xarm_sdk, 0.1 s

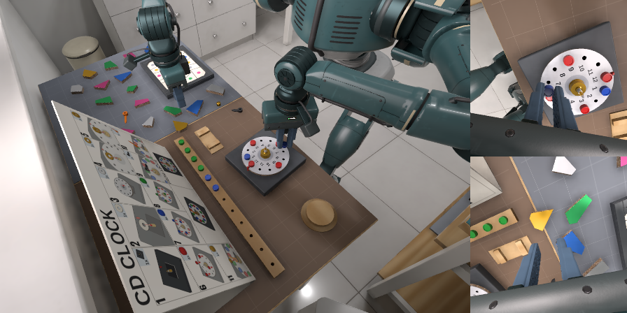R 464 -195 855, -1 0 -100, -34 -94 1, 25. L 373 100 828, 2 1 -100, 77 -64 1, 14. Base. Camera 719 321 1332, -38 -45 -81, -71 70 -6
right.set_servo_cartesian([463.6, -194.6, 855.2, 179.6, 0.2, -20.1])
right.set_gripper_position(195)
left.set_servo_cartesian([372.7, 99.8, 828.3, 179.6, -0.9, 50.1])
left.set_gripper_position(106)
base.move(0.0, 0.0, 0.0)

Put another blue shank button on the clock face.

right.set_servo_cartesian([463.6, -194.5, 855.2, 179.6, 0.2, -20.1])
left.set_servo_cartesian([372.7, 99.8, 823.3, 179.5, -0.9, 50.0])
left.set_gripper_position(3)
